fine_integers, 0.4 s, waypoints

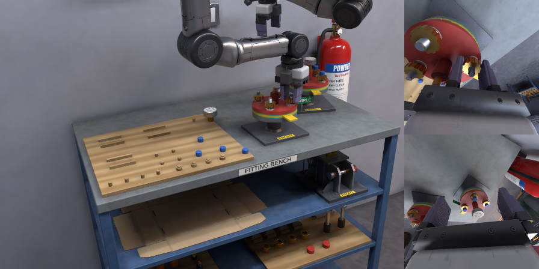R 417 -243 292, 10 -13 -99, 43 -89 16, 94. L 99 -114 133, 0 0 -100, -91 -42 0, 32. Base. Camera -942 685 609, 83 -37 -42, -44 -90 -6
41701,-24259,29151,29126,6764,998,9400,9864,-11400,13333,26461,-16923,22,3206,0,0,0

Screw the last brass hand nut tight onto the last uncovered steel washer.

41684,-24265,29156,29131,6765,995,9400,9863,-11400,13327,17060,-26366,16,2006,0,-8,-2
